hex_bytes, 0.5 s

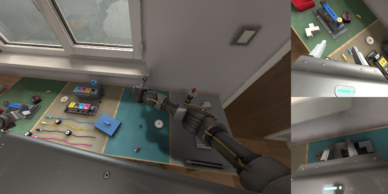R -17 608 530, 7 67 74, 100 0 -10, 41. L -710 550 274, -40 72 57, 82 0 57, 82. Base. Head 12 53. Camera 676, 0 80 60, 100 0 0

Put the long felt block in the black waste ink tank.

800800800800800800B748473B6A36AFB97856A40F800800800800800
